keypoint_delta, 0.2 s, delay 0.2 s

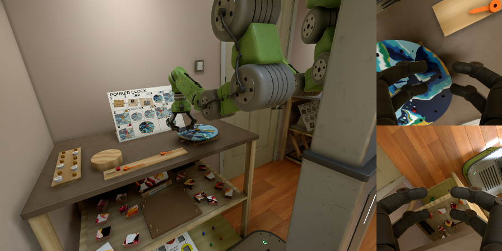R 508 286 1004, 0 100 0, 1 0 -100, 30, tips 18 -23 131, 18 23 131, -18 23 131, -18 -23 131. L -42 303 766, 2 99 -11, -100 1 -6, 32, tips 19 24 131, 18 -24 131, -18 -24 131, -18 24 131. Base. Camera 1211, -2 34 94, 100 5 0

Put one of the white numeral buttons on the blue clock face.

R500500500500500500500500500t500500500i500500500m500500500r500500500 L413503458500499488500499489t500500500i500500500m500500501r500500501 B500500500
